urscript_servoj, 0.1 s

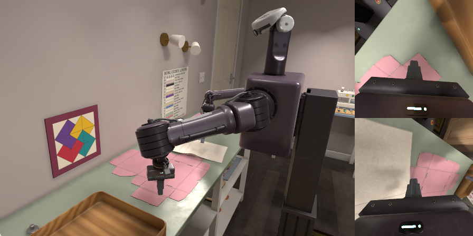R joints 56 68 -69 89 -74 16 86, 461 -306 926, -8 48 -88, -35 81 47, 0. L joints 75 50 -98 107 -73 -16 99, 432 203 886, 0 0 -100, 73 69 0, 0. Torso joints 811. Base. Camera -38 935 1517, 46 -83 -32, -87 -49 4
servoj([0.9790, 1.1891, -1.1967, 1.5521, -1.2949, 0.2878, 1.4927]) # right
rq_move(255) # right
servoj([1.3114, 0.8699, -1.7147, 1.8699, -1.2778, -0.2774, 1.7301]) # left
rq_move(255) # left
set_torso([0.811])
set_base([0.000, 0.000, 0.0000])

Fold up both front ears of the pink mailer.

servoj([0.9791, 1.1884, -1.1969, 1.5511, -1.2949, 0.2883, 1.4925]) # right
rq_move(252) # right
servoj([1.2845, 0.8043, -1.7497, 1.9149, -1.2583, -0.3336, 1.6081]) # left
rq_move(254) # left
set_base([0.000, 0.000, -0.0001])
